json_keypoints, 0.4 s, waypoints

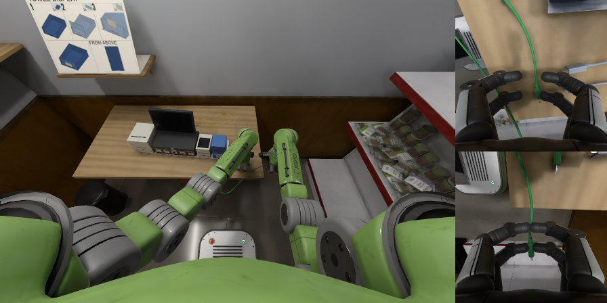R 482 -240 58, 0 0 -100, 100 5 0, 0, tips 19 -7 131, 18 5 131, -18 9 129, -18 -11 129. L 514 -86 19, 0 0 -100, 98 -19 0, 27, tips 18 22 131, 18 -21 130, -18 -21 130, -18 22 131. Base. Camera 103 -1 809, 53 0 -85, 0 -100 0
{"right": {"points": [482.5, -239.7, 177.8, 472.5, -240.0, 57.8, 492.5, -239.1, 57.8], "thumb": [18.8, -7.1, 130.5], "index": [18.4, 5.5, 130.5], "middle": [-18.4, 8.8, 129.5], "ring": [-18.4, -10.9, 129.4]}, "left": {"points": [514.1, -87.0, 138.5, 536.8, -90.8, 18.4, 490.6, -82.1, 18.6], "thumb": [18.0, 21.8, 130.6], "index": [18.4, -21.2, 130.1], "middle": [-18.4, -21.3, 130.1], "ring": [-18.4, 22.3, 130.8]}, "base": [0.0, 0.0, 0.000]}

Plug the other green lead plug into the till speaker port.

{"right": {"points": [482.5, -239.2, 177.5, 472.5, -239.6, 57.5, 492.5, -238.7, 57.5], "thumb": [18.4, 9.4, 117.1], "index": [18.4, -19.6, 109.2], "middle": [-18.4, -15.0, 111.6], "ring": [-18.4, 13.5, 111.5]}, "left": {"points": [518.4, -92.6, 130.3, 534.2, -89.3, 10.2, 500.6, -94.6, 10.5], "thumb": [18.0, 13.3, 127.4], "index": [18.4, -9.6, 125.6], "middle": [-18.4, -9.7, 125.6], "ring": [-18.4, 9.9, 125.5]}}
